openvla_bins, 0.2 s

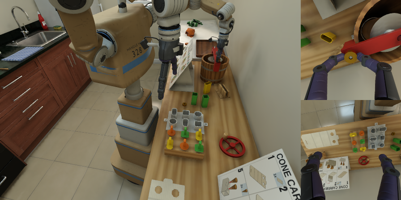R 61 -61 537, 6 76 65, 39 -62 68, 126, tips 0 -74 146, 0 74 147. L 471 -283 1109, 6 76 65, 50 -58 64, 23, tips 0 20 145, 0 -20 146. Base. Camera 760, -6 -76 -65

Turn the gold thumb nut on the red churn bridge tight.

128 128 128 128 128 128 255 128 128 128 128 128 128 128 128 128 133 195 186 18 128 128 128 128 128 128 128 128 128
